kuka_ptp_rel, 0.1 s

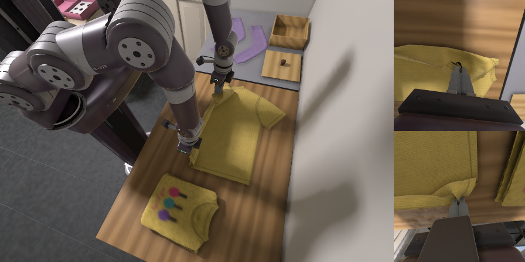R joints -15 65 -3 115 -153 -12 167, 361 -90 71, -17 5 -98, 1 -100 -5, 4. L joints 0 31 44 87 0 23 -10, 408 186 124, -8 0 -100, 18 98 -1, 4. Torso joints 830. Base. Camera 534 -334 728, -22 44 -87, 94 33 -7

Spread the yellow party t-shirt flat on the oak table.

R: PTP_REL {A1 -0.67, A2 -0.12, A3 0.23, A4 0.68, A5 -0.40, A6 1.39, A7 1.02}
R: GRIP(3.3)
L: PTP_REL {A1 0.00, A2 -0.87, A3 0.91, A4 1.32, A5 0.41, A6 -1.67, A7 0.96}
L: GRIP(3.3)
